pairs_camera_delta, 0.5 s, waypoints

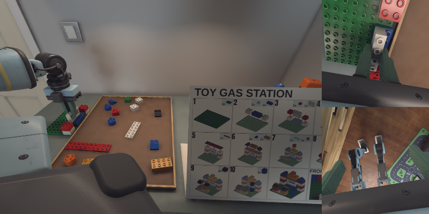R 249 242 82, 0 82 57, 60 45 -66, 110. L -379 24 608, -1 83 56, 100 4 -4, 14. Base. Head 53 34. Camera 425, 0 -82 -57

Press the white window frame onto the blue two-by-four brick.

R: position x=+0 y=+0 z=+0 | L: position x=-1 y=+5 z=+2 grip=-14 | base forward=+0 left=+0 turn_left=+0.0
